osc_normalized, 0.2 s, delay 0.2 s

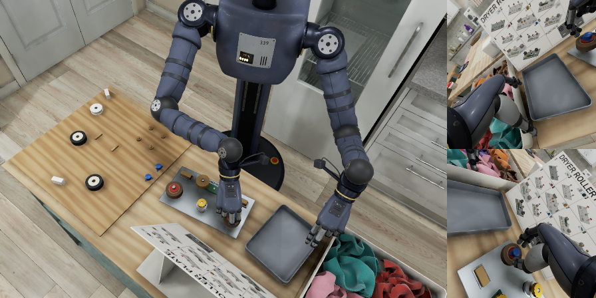R 604 46 89, 0 0 -100, 96 28 0, 31, tips 15 25 125, 24 71 125, 7 70 125, -10 40 66, -21 39 59. L 599 310 119, 0 0 -100, -94 33 0, 96, tips 15 12 123, 24 -105 124, 6 -106 125, -10 -40 66, -21 -39 60. Base. Camera 1061 75 1075, -57 -9 -82, -23 97 5

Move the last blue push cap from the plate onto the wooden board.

[0.001, 0.000, -0.027, 0.000, 0.000, 0.000, 0.66, 0.001, 0.015, 0.000, 0.000, -0.014, 0.000, 0.000, -0.019, 0.000, 0.000, 0.000, 0.000, 0.000, 0.000, 0.000, 0.000, 0.000, 0.000, 0.000, 0.000, 0.000, -1.00, 0.000, 0.000, 0.000, 0.000, 0.000, 0.000, 0.000, 0.000, 0.000, 0.000, 0.000, 0.000, 0.000, 0.000, 0.000, 0.000, 0.000, 0.000]
